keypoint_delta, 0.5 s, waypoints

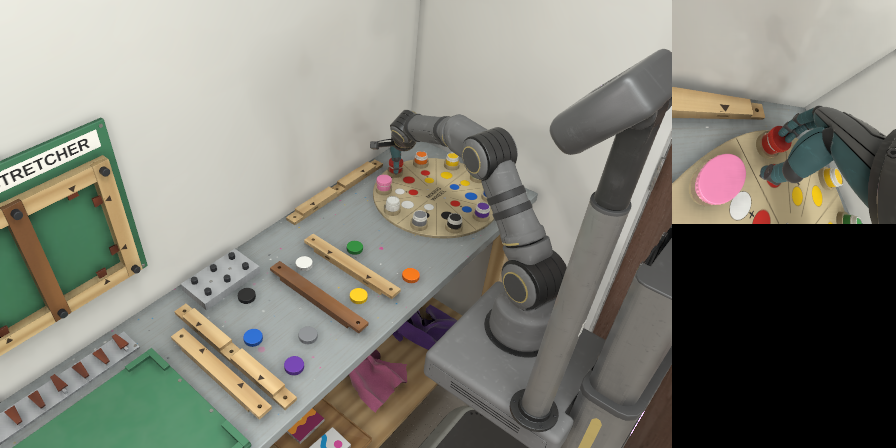R 156 966 1369, 0 100 1, 5 -1 100, 47, tips 13 9 105, 18 69 105, 4 69 105. Base. Camera 1019, -1 65 76, 100 1 0

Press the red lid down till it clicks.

R500519499500499494501500503t500500500i500500500m500500501 B500500500
